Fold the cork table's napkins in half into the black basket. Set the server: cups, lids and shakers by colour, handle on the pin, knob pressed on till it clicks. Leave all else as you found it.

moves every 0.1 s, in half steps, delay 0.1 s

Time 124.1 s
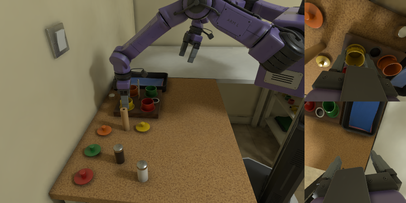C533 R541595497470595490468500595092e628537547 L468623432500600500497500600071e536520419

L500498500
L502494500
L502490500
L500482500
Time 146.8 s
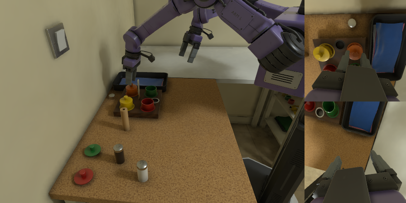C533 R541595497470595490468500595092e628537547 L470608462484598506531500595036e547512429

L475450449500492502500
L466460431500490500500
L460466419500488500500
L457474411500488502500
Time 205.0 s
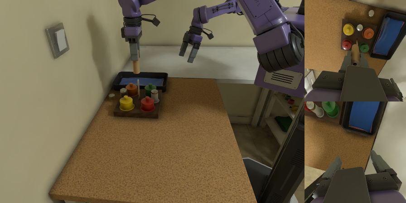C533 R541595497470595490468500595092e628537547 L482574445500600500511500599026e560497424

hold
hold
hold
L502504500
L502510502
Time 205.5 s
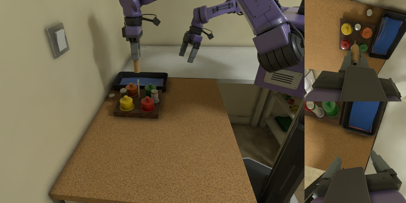C533 R541595497470595490468500595092e628537547 L482574446500600500511500599026e560497424

L502518502
L500522502
L500524500
L500524500
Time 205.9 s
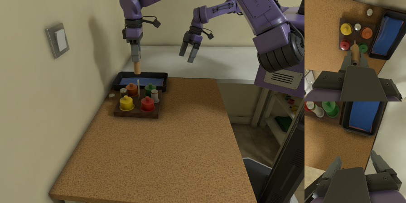C533 R541595497470595490468500595092e628537547 L482577447500600500511500599026e559498425

L502524500
L502522500
L500518500
L500514500
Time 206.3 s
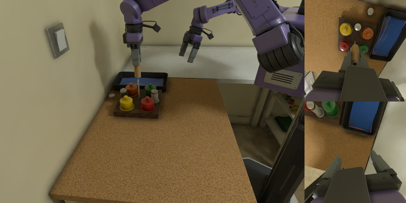C533 R541595497470595490468500595092e628537547 L482581447500600500511500599026e559499426

L500510500
hold
hold
hold
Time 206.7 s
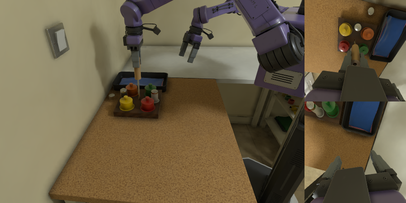C533 R541595497470595490468500595092e628537547 L482582447500600500511500599026e558499426

hold
L500502500
L500504500
L502508500
L502508500
L502508500
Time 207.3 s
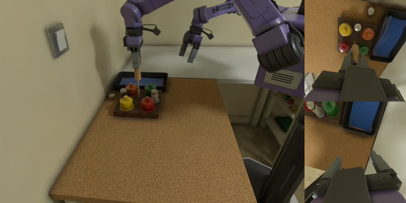C533 R541595497470595490468500595092e628537547 L482583447500600500511500599026e558499426

L500508500
L500510500
L500510500
hold
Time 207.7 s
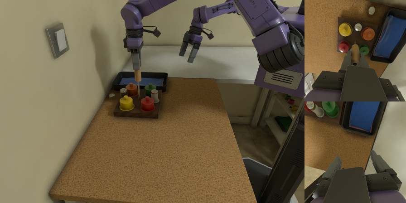C533 R541595497470595490468500595092e628537547 L482585446500600500511500599026e558500426

hold
L500500502
hold
hold
L500502502e502502506
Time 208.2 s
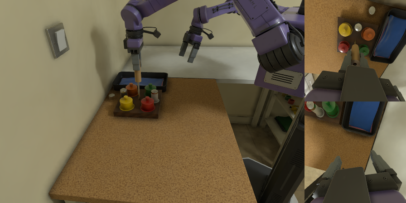C533 R541595497470595490468500595092e628537547 L482585446500600500511500599026e558500426

L500506500
L500512500
L500518500
L500526502
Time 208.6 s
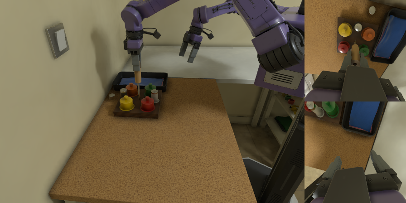C533 R541595497470595490468500595092e628537547 L482587446500600500511500599026e557500427

L500532502
L500538502
L502542500
L502544500
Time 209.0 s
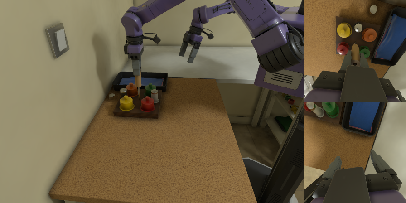C533 R541595497470595490468500595092e628537547 L482592446500600500511500599026e556502428

L502544500
L500542502
L500542502
L500544502
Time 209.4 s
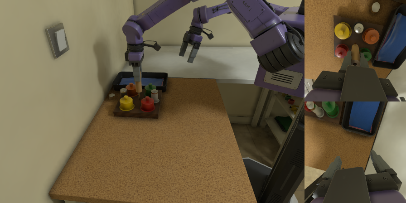C533 R541595497470595490468500595092e628537547 L482600446500600500511500599026e554505429

L500544502
L500542502
L500538500
L500530500
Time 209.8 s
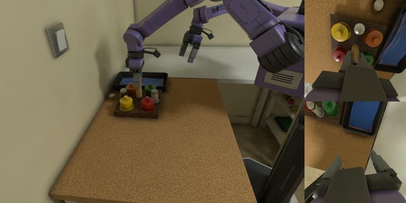C533 R541595497470595490468500595092e628537547 L482607446500600500511500599026e552507430

L500524500
L500516502
L500510502
hold
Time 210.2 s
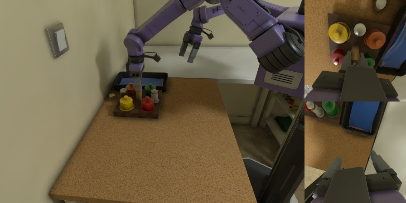C533 R541595497470595490468500595092e628537547 L482610446500600500511500599026e550509431

hold
hold
L502502502500500500526
L502498502
L500496500
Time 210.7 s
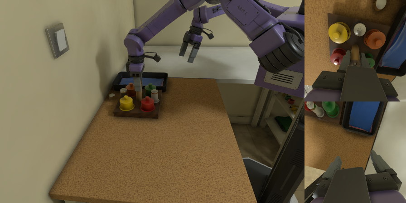C533 R541595497470595490468500595092e628537547 L482611447500600500511500599052e550509431

L500494498
L500496498
hold
hold
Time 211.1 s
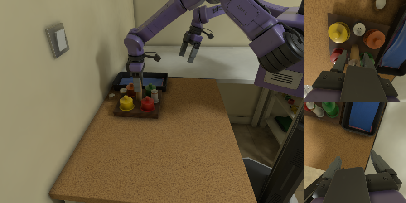C533 R541595497470595490468500595092e628537547 L482610446500600500511500599052e550509431

L500494500
L498488500
L496478500
L492468502
L482460505500500502500
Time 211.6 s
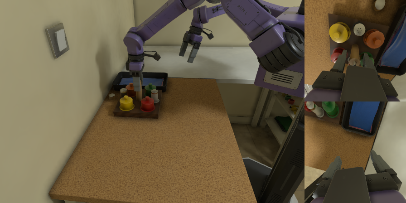C533 R541595497470595490468500595092e628537547 L481608447500600500511500599052e551508430

L472456507500502504500e504498500
L458460511500502508500
L446464518502504512500
L437474524502504516500
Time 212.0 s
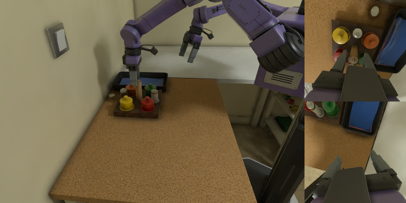C533 R541595497470595490468500595092e628537547 L476601448497600500512500599052e551508430

L429484528503506518500
L427498532503504518500
L427512534503504518500
L431526536502504516500
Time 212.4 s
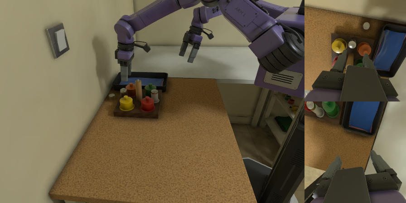C533 R541595497470595490468500595092e628537547 L465599452488599502514500599052e546514431

L433534538502504516500
L437540538504504516500
L441544536504504514500
L449548529502502512500
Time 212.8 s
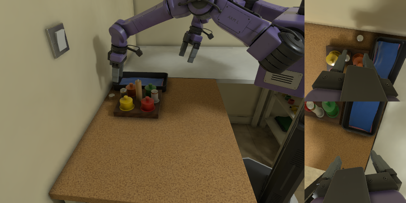C533 R541595497470595490468500595092e628537547 L454604458479598503517500599052e540525432

L457550523502502510500
L466554515
L474556511502502506500
L482554507
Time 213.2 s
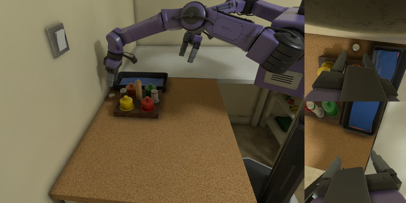C533 R541595497470595490468500595092e628537547 L447611462475597504518500598052e537534432

L486548506
L490536504
L494526502
hold
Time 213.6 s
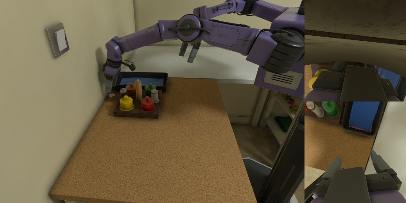C533 R541595497470595490468500595092e628537547 L444620463473596505518500598052e534544431

L498506500500500502500
L500500500
hold
hold
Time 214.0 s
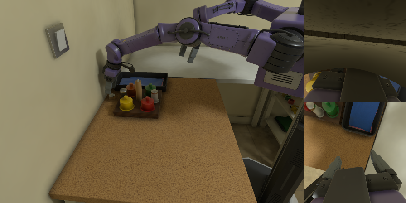C533 R541595497470595490468500595092e628537547 L444621463473596505518500598052e534545431

hold
L500504502
L500508502
L500516502
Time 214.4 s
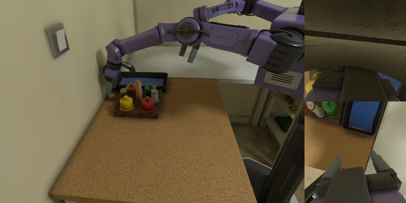C533 R541595497470595490468500595092e628537547 L444622463473596505518500598052e534545431

L502524500
L502530500
L502532500
L500532502
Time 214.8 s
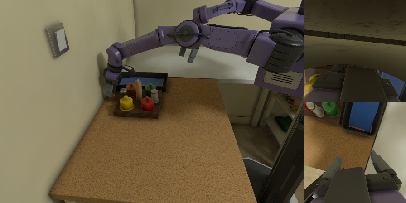C533 R541595497470595490468500595092e628537547 L444626463473596505518500598052e533548431

L502532502
L500524502
L500518500
L500508500
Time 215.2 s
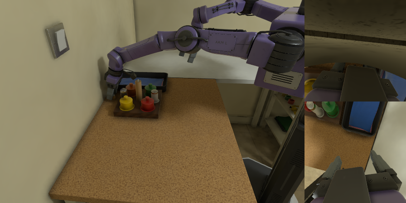C533 R541595497470595490468500595092e628537547 L444631464473596505518500598052e533552431

hold
hold
L500500500
L500500500500500500460
L500500500500500500460
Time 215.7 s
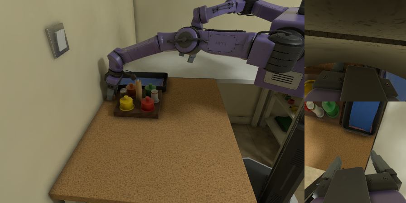C533 R541595497470595490468500595092e628537547 L444631464473596505518500598052e533553431

L500500500500500500460
L500500500500500500490
L500500500500500500490
L500500500500500500490
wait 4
L500494500
L500486500
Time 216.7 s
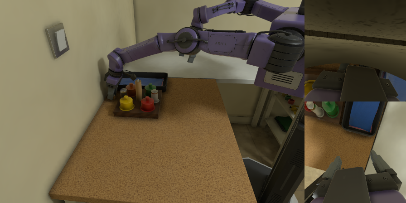C533 R541595497470595490468500595092e628537547 L444631463473596505518500598031e533553430

L502472500
L502460500
L504446500
L504436498
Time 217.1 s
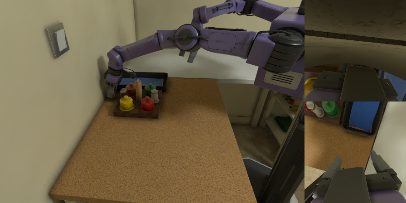C533 R541595497470595490468500595092e628537547 L444627463473596505518500598031e534547431

L508428498
L514424494
L522420491e528420511
L530418487
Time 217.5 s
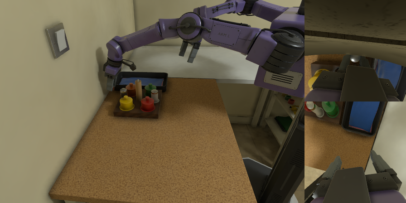C533 R541595497470595490468500595092e628537547 L445617463473596505518500598031e535539432

L538418485
L541422481
L549430477
L555440472
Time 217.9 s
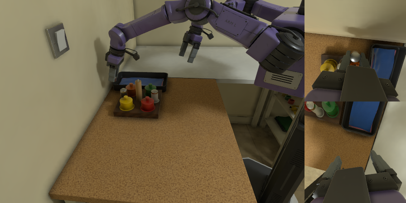C533 R541595497470595490468500595092e628537547 L451602460472596505518500598031e544521433

L563450468
L567460466
L569468466
L569474466
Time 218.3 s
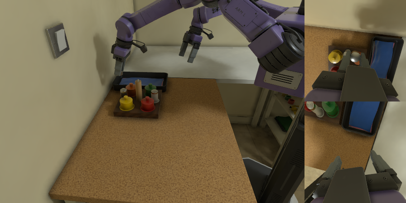C533 R541595497470595490468500595092e628537547 L462593455472596505518500598031e553507432

L563482468
L559490472
L551498475
L547504479e536476499
